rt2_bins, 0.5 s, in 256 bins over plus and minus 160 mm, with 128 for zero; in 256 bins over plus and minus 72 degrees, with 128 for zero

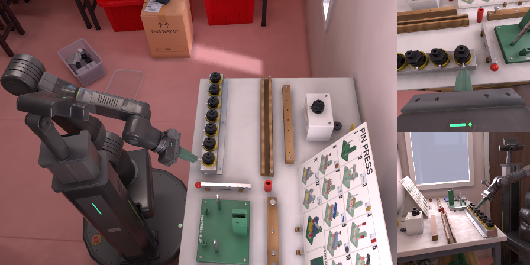R -93 -331 48, -15 -69 -71, -98 22 0, 0. Base. Camera -758 -384 1155, 57 1 -82, -13 -99 -11

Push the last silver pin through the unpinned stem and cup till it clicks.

0 125 117 128 128 128 128 255 128 128 128
